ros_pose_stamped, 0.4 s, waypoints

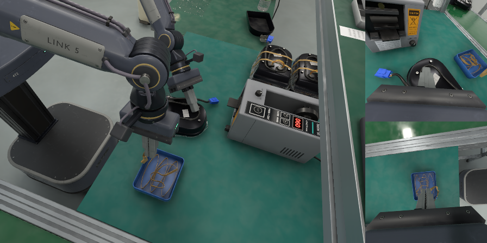R 666 -174 152, 5 -21 -98, -100 1 -6, 1. L 711 64 57, 60 -49 -64, -49 -85 19, 0. Camera 779 -365 599, -13 55 -82, 94 33 7
right_pose: {position: {x: 0.6664, y: -0.1739, z: 0.1521}, orientation: {x: 0.698, y: -0.708, z: 0.093, w: 0.054}}
right_gripper: {position: 0.0013}
left_pose: {position: {x: 0.7107, y: 0.0644, z: 0.0572}, orientation: {x: 0.883, y: -0.194, z: 0.380, w: 0.193}}
left_gripper: {position: 0.0000}

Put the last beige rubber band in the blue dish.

right_pose: {position: {x: 0.6849, y: -0.1837, z: 0.1482}, orientation: {x: 0.685, y: -0.721, z: 0.093, w: 0.046}}
right_gripper: {position: 0.0004}
left_pose: {position: {x: 0.7094, y: 0.0655, z: 0.0513}, orientation: {x: 0.886, y: -0.196, z: 0.374, w: 0.194}}
left_gripper: {position: 0.0002}
